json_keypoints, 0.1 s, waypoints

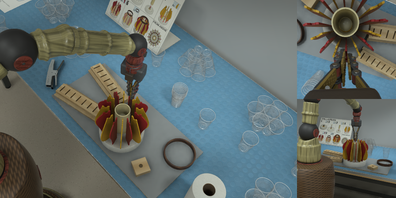R 656 89 1050, -1 0 -100, -65 76 0, 3. Base. Camera 293 -598 2096, 32 49 -81, 90 -44 9
{"arm": {"points": [656.9, 90.1, 1169.9, 663.7, 80.7, 1049.9, 648.7, 98.2, 1050.0]}, "base": [0.0, 0.0, 0.000]}

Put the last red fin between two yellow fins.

{"arm": {"points": [655.5, 90.3, 1169.9, 665.6, 77.1, 1049.9, 644.2, 102.1, 1049.9]}}
